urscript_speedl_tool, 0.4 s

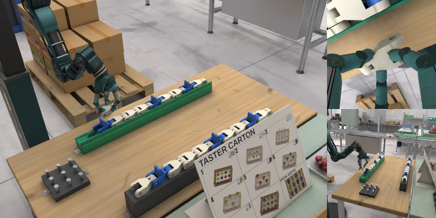R -271 841 1166, -4 100 -3, -95 -3 30, 27, tips 0 -22 152, 18 11 152, -19 11 152. Base. Camera 921, -2 59 81, 100 4 0

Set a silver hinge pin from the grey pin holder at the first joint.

speedl(in_tool([0.192, 0.074, -0.067, -0.04, 0.01, 0.09]), a=5)
rq_move(234)
set_thumb([0.000, 0.000, 0.000])
set_index([0.000, 0.000, 0.000])
set_middle([0.000, 0.000, 0.000])
set_base([0.000, 0.000, 0.000])
